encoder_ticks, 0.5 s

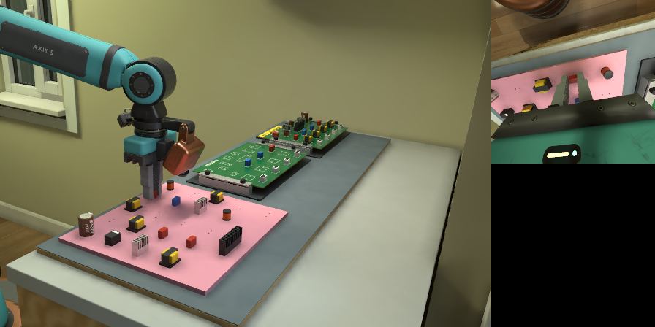R joints -10 -10 115 0 75 19, 535 85 37, 0 0 -100, 14 99 0, 17. Camera 975 -674 409, -29 90 -33, 95 32 5
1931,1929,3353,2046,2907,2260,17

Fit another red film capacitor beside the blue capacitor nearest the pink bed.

1908,1945,3291,2046,2954,2283,0
